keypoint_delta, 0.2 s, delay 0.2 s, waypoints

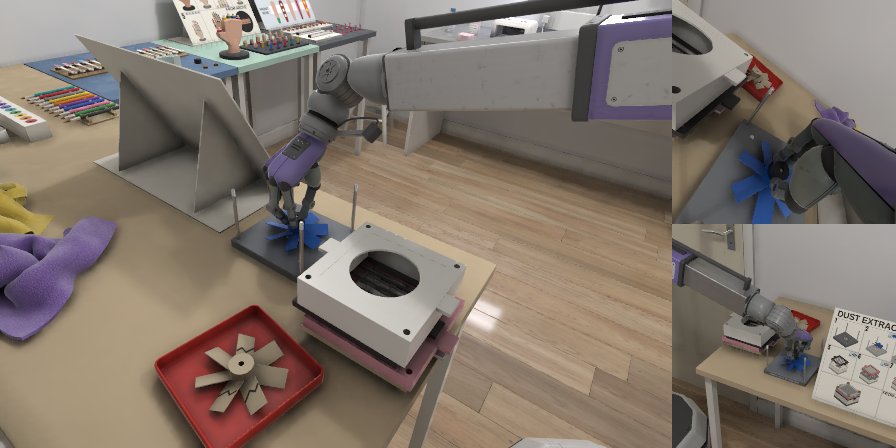R -50 399 576, 1 100 0, -73 1 -69, 16, tips 14 30 121, 24 60 122, 6 62 123, -8 29 68, -16 30 59. Base. Camera 1216, 3 58 81, 100 -5 0

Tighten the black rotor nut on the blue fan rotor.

R502500500493501472502500525t505526489i498489497m499486494r500499497l500500499 B500500500
